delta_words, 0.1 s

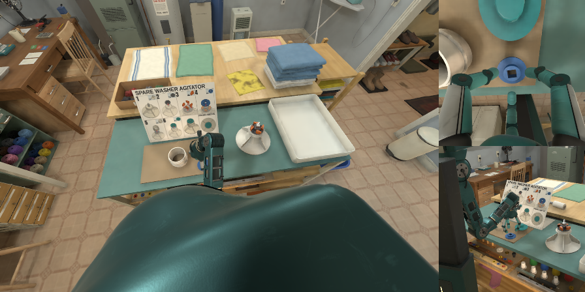R -86 703 324, 0 100 0, 92 0 -40, 54, tips 0 -35 153, 31 18 152, -31 18 152. Camera 767, 0 86 50, 100 0 0

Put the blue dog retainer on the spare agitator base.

R down 1 cw 6 open 1t500500500i500500500m500500500
